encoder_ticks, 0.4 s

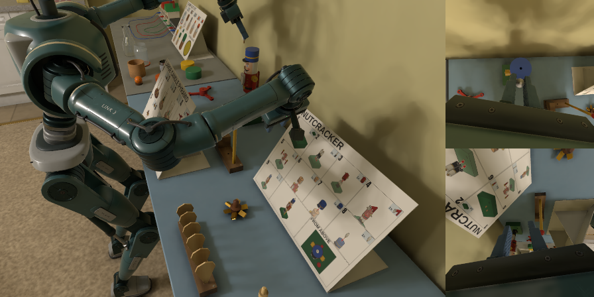R joints 74 60 -56 69 -75 92 94, 542 -375 1037, 17 52 -84, -97 -5 -22, 33. L joints 104 23 -87 68 -98 78 33, 651 107 1127, 48 -11 -87, -24 -97 -1, 14. Torso joints 395. Base. Camera 182 -949 1474, 27 74 -62, 94 -34 0
2891,2729,1414,2838,1193,3090,3113,33,3226,2305,1063,2820,937,2931,2420,14,395,0,0,2048

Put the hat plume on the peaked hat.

2891,2728,1414,2837,1193,3090,3113,33,3221,2290,1063,2792,938,2925,2405,6,395,0,0,2048
